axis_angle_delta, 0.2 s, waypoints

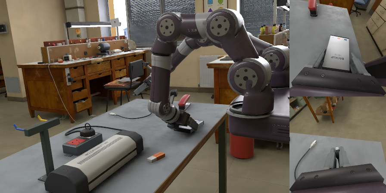R 755 -179 910, 73 33 -60, 42 -91 1, 15. L 354 30 840, -4 -82 -57, -100 5 0, 75. Base. Camera -148 993 1220, 57 -79 -22, -82 -58 -7

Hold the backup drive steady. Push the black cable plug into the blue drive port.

right position: -4.2 0.7 2.0; rotation: -0.24 0.32 0.92 8.2; gripper: 0.0
left position: 0.1 -0.1 -0.1; rotation: -0.14 -0.03 0.99 0.5; gripper: 6.4
base: 0.0 0.0 0.0
